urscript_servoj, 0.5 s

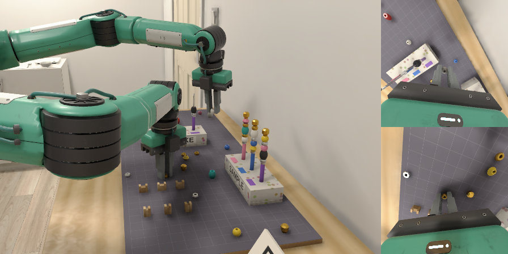R joints 88 27 -95 96 -92 84 129, 591 -79 25, 0 0 -100, 87 49 0, 14. L joints 101 12 -103 58 -84 87 -89, 765 93 138, 10 11 -99, 72 -69 0, 15. Torso joints 550. Base. Camera 497 -869 450, 19 92 -35, 98 -20 0
servoj([1.5362, 0.4749, -1.6630, 1.6715, -1.6140, 1.4634, 2.2540]) # right
rq_move(223) # right
servoj([1.7620, 0.2107, -1.7931, 1.0067, -1.4672, 1.5183, -1.5607]) # left
rq_move(220) # left
set_torso([0.550])
set_base([0.000, 0.000, 0.0000])

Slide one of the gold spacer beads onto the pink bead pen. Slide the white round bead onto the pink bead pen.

rq_move(233) # right
servoj([1.9104, 0.4031, -1.7851, 1.4332, -1.3933, 1.5776, -1.2875]) # left
rq_move(228) # left
